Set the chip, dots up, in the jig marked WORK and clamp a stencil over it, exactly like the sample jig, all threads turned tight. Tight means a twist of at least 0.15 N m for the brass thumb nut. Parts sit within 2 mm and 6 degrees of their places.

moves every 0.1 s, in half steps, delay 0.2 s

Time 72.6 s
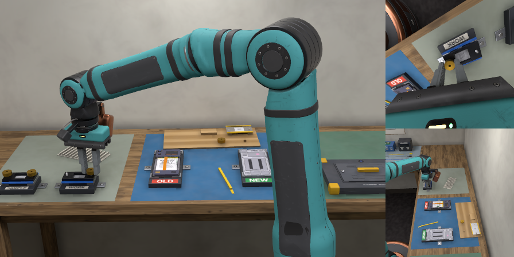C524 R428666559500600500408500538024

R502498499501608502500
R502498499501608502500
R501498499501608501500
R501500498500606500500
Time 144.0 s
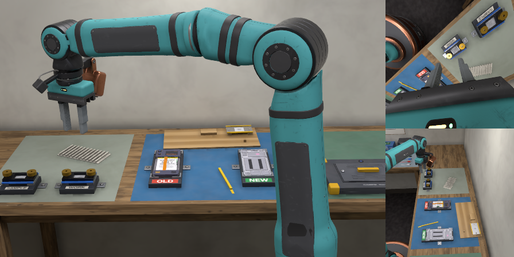C524 R422632553500600500410500544041

hold
hold
hold
hold
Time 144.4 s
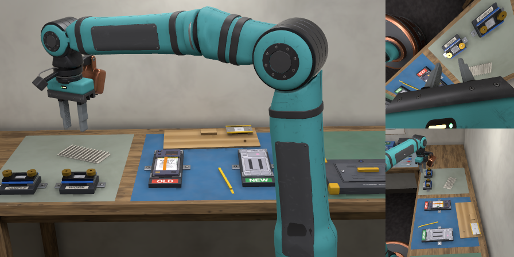C524 R422632553500600500410500544041

hold
hold
hold
hold
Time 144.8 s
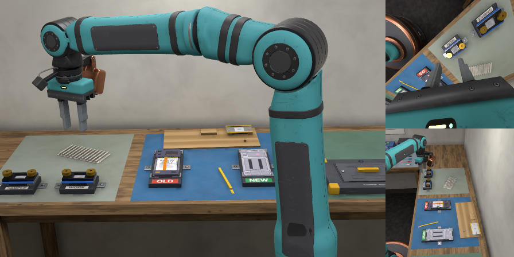C524 R422632553500600500410500544041

done
